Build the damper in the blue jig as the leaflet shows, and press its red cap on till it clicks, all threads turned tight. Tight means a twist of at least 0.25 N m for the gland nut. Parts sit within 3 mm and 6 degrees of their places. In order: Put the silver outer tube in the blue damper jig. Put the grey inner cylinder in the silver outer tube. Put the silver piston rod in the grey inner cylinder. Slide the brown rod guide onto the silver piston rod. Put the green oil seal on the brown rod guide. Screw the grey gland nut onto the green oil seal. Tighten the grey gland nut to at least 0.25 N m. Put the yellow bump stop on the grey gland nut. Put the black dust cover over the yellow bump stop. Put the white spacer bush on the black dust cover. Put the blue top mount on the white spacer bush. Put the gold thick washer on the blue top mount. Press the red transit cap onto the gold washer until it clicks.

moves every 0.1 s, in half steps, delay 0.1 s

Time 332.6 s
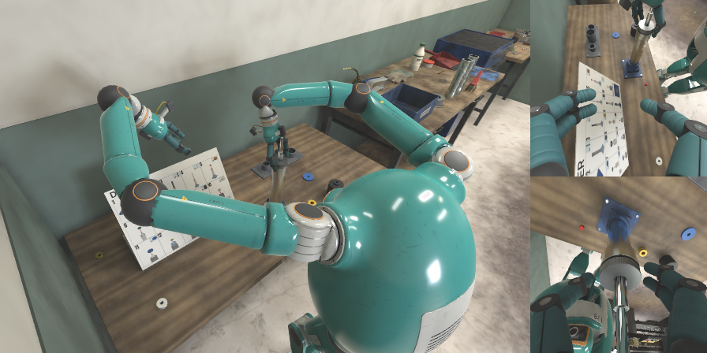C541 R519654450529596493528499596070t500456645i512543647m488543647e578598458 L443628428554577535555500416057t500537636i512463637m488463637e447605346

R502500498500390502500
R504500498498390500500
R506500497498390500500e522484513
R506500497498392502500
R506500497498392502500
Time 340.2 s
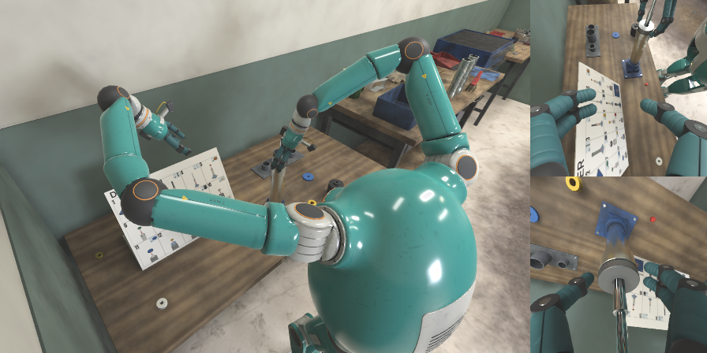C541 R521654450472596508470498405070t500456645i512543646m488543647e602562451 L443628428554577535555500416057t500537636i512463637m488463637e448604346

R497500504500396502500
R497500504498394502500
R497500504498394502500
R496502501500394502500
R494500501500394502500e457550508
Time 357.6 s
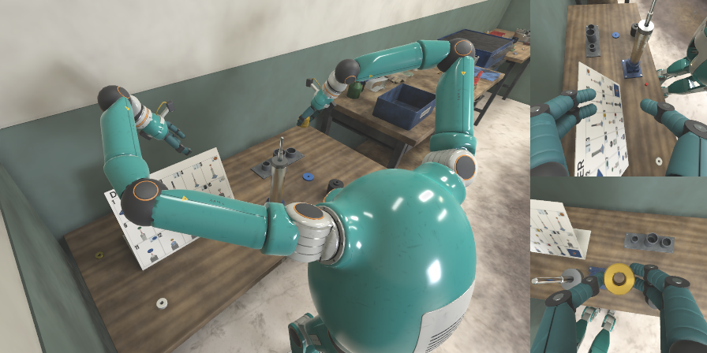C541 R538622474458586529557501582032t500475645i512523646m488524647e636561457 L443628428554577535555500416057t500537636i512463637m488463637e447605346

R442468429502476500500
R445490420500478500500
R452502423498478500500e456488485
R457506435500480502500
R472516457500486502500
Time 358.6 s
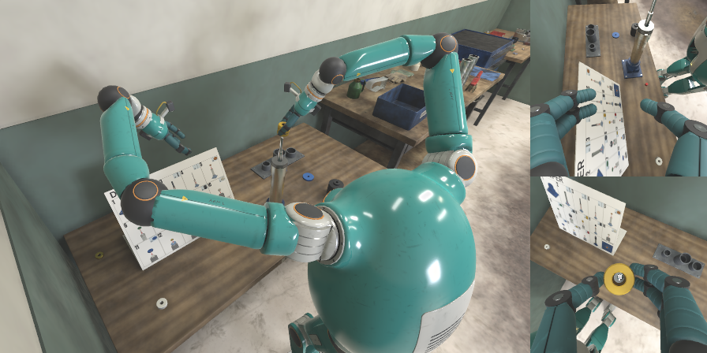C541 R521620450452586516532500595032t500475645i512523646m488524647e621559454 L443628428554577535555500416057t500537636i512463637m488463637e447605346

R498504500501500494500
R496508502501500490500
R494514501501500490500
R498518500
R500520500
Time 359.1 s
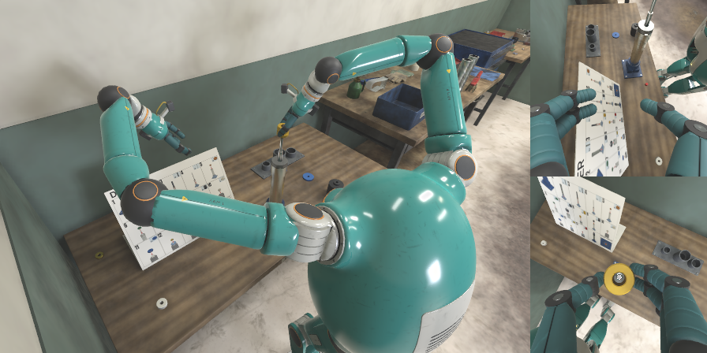C541 R520622450457589516531498595032t500475645i512523646m488524647e618559454 L443628428554577535555500416057t500537636i512463637m488463637e447605346

R500520502
R500532500
R502542498
R500546498
R500546500e486506502
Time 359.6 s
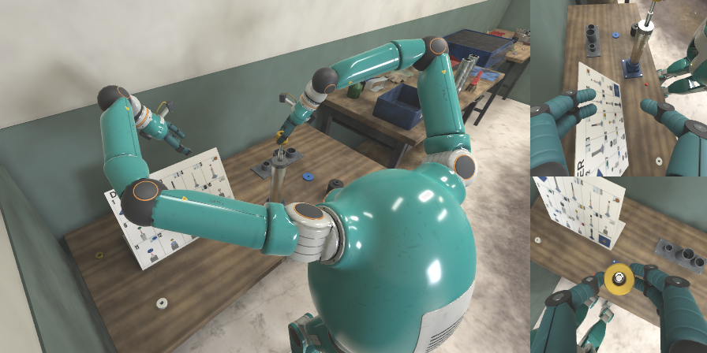C541 R520630450457589516531498595032t500475645i512523646m488524647e616561455 L443628428554577535555500416057t500537636i512463637m488463637e447605346

R502536500e490502499
R502526500
R500522500
R502528500
R500532500
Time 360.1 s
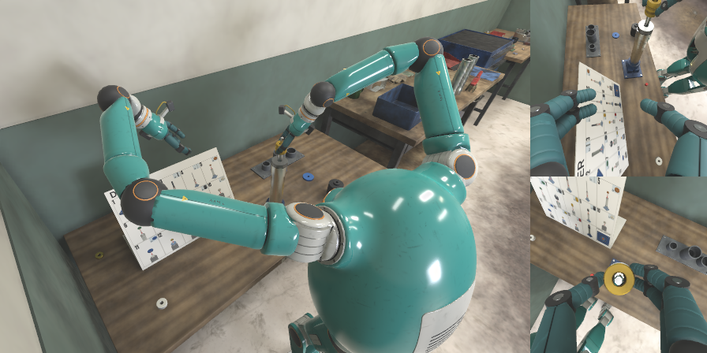C541 R520639450457589516531498595032t500475645i512523646m488524647e614562456 L443628428554577535555500416057t500537636i512463637m488463637e448604346

R500538498
R500534498
R502524500
R502512500
hold
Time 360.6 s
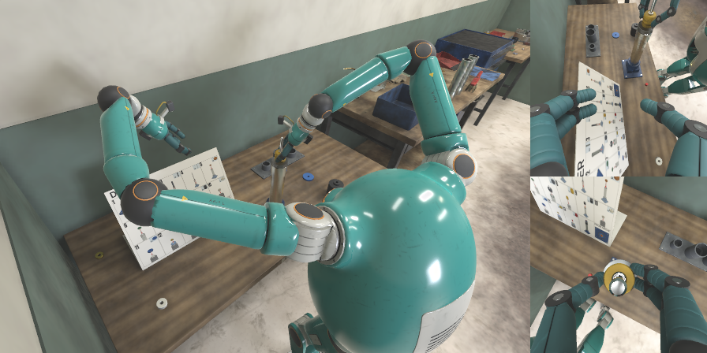C541 R520648450457589517531498595032t500475645i512523646m488524647e611565457 L443628428554577535555500416057t500537636i512463637m488463637e447604346

Rt500515495i500490497m500486495
Rt500517494i500489497m500485495
Rt500514496i500491498m500488497
Rt500505499i500497499m500496499
Rt500499500i500501500m500501500
Rt500498500i500502500m500502500
Rt500496500i500503500m500503500
R500502500t500496500i500504500m500504500
Rt500488500i500513500m500513500
Rt500481500i500520500m500524499
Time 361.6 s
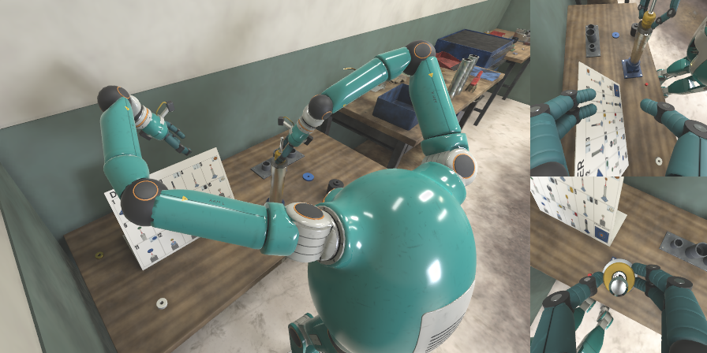C541 R520648450457589516531498595038t500471645i512526646m488527647e611565457 L443628428554577535555500416057t500537636i512463637m488463637e447605346

Rt500481500i500521500m500528499
Rm500515499
Rm500504500
hold
R502496500t500499500
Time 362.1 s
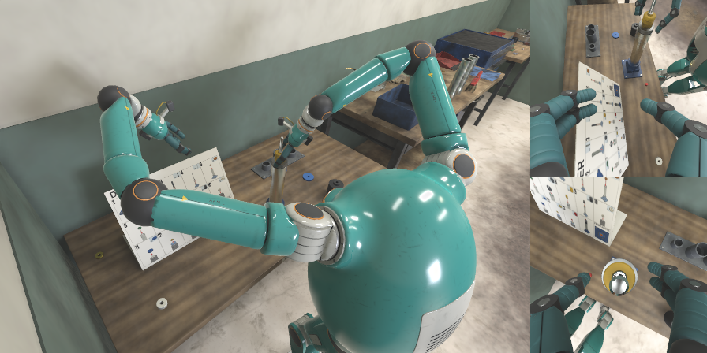C541 R520648450457589516531498595083t500450645i512549647m488552646e610565457 L443628428554577535555500416057t500537636i512463637m488463637e447604346

R508480497m500498500
R518464496m500499500
R535452508e550482496
R550450526500502500500e569486501
R557468553500504500500e579504516
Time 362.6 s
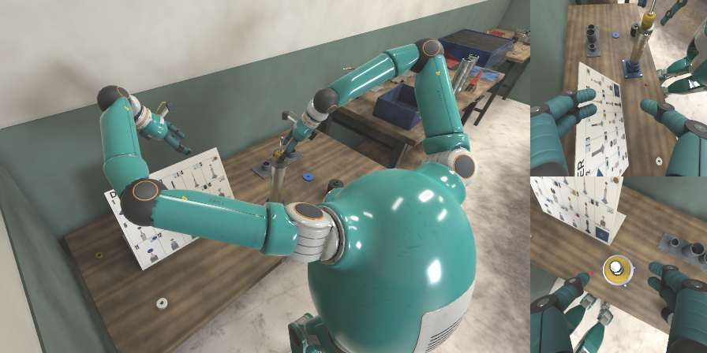C541 R524641450457589517531498595083t500450646i512549646m488550646e617562457 L443628428554577535555500416057t500537636i512463637m488463637e447605346

R560488575500506500500e575518523
R562502587498506500500e573526523
R562502587500506502500
R563506585500506502500
R565512580500506502500
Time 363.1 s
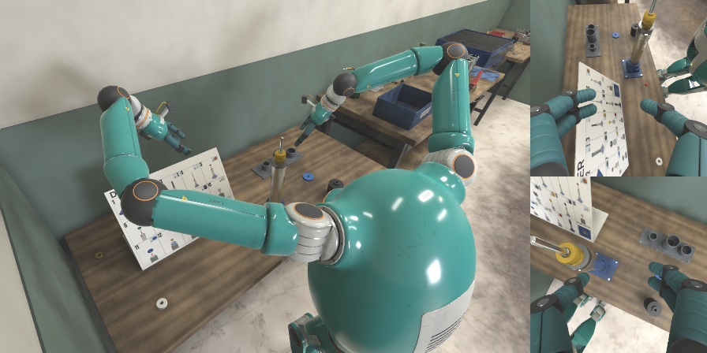C541 R541637470457588518536498593083t500450646i512549646m488550646e638567462 L443628428554577535555500416057t500537636i512463637m488463637e447605346

R570526574500508502500
R571538564502508500500e559530503
R571554551502508500500e556528499
R569566536500508502500e554532499
R565578520500508502500
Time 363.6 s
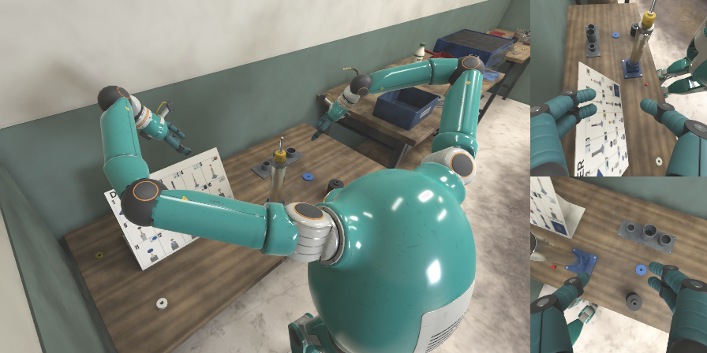C541 R560646489457588522542498591083t500450646i512549646m488550646e656576464 L443628428554577535555500416057t500537636i512463637m488463637e447605346

R562586510500508502500
R556590499500506502500
R551590491500506502500e537550505
R551592487500506502500
R553594487500506502500
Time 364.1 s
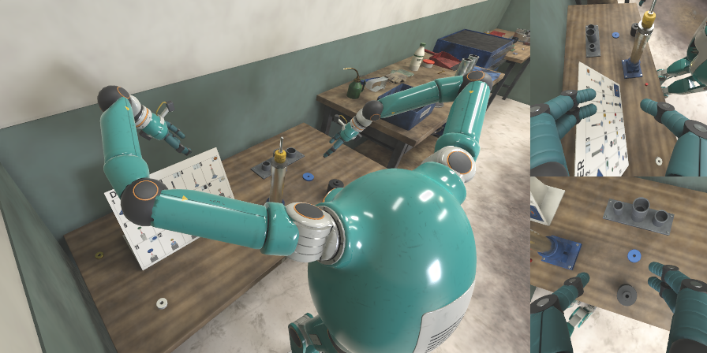C541 R576670492457587524548499588083t500450646i512549646m488550646e668588465 L443628428554577535555500416057t500537636i512463637m488463637e448604346

R549592486500506502500
R545592486500506500500
R535588489500506500500
R526580495500506502500e498542514
R514564496
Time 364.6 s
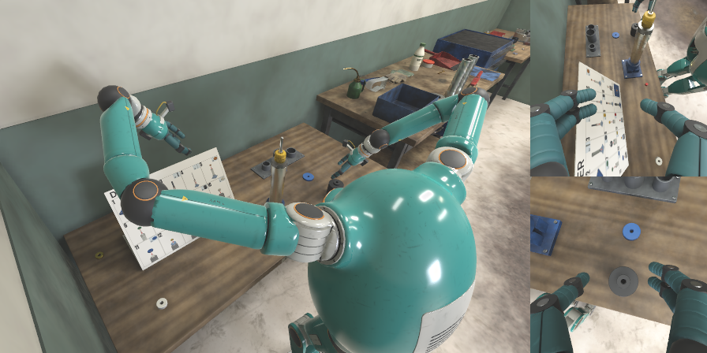C541 R590698489457586527554500584083t500450646i512549646m488550646e674603467 L443628428554577535555500416057t500537636i512463637m488463637e447605346

R504544499500502500500
R500522500
hold
hold
hold
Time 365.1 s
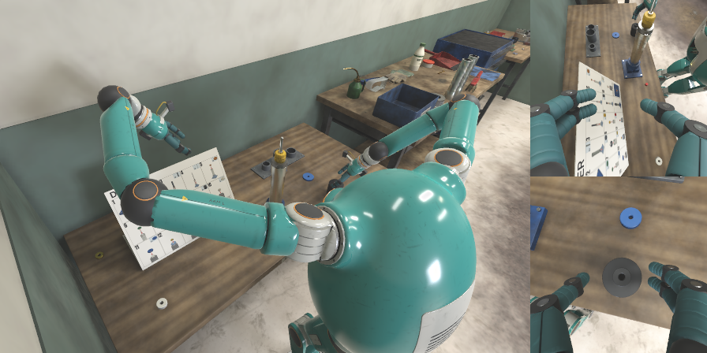C541 R591706488457586528555500584083t500450646i512549646m488550646e672607469 L443628428554577535555500416057t500537636i512463637m488463637e447605346

R503514506t500497500i500503500m500502500
R505528509
R503534508i500502500
R502536502
R502534500e501536504
R500528500e504534501
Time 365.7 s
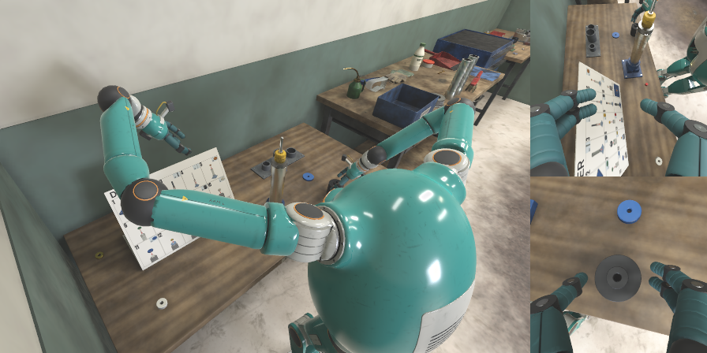C541 R591714490457586528555500584087t500447646i512552647m488551646e671614471 L443628428554577535555500416057t500537636i512463637m488463637e447605346

R500518500
hold
hold
hold
Rt500510500i500491500m500491500
Rt500514500i500488500m500487500
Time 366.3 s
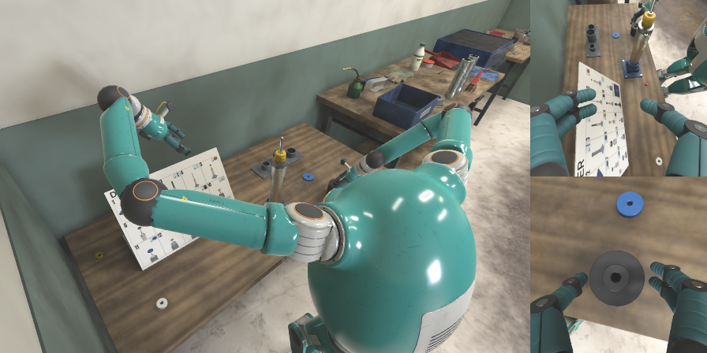C541 R591717490457586528555500584087t500447646i512552647m488551646e672616471 L443628428554577535555500416057t500537636i512463637m488463637e447605346

Rt500512500i500488500
Ri500488500m500488500
Rt500503500i500495500m500495500
Rt500492500i500499500m500499500
Rt500502500i500496500m500496500
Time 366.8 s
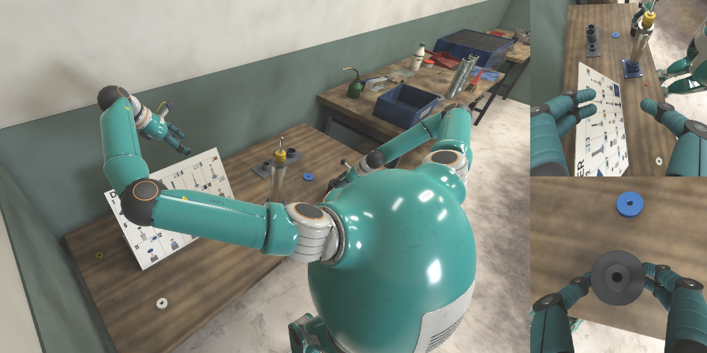C541 R591717490457586528555500584063t500458646i512538647m488539647e672616471 L443628428554577535555500416057t500537636i512463637m488463637e447605346

Rt500512498i500489498m500489498
Rt500523496i500480496m500480496
hold
R500490500t500523496i500480497m500480497
R500472500
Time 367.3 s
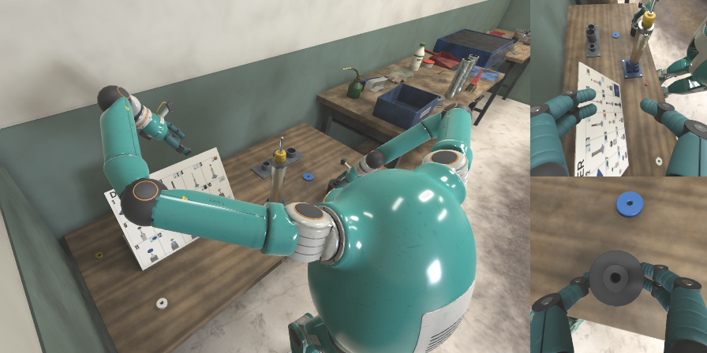C541 R591717490457586528555500584060t500458645i512535646m488536646e672616471 L443628428554577535555500416057t500537636i512463637m488463637e447605346

R494450501
R486434500i500481496m500481496
R474424499500498500500
R460416499500496500500
R451410498500494500500e480448499
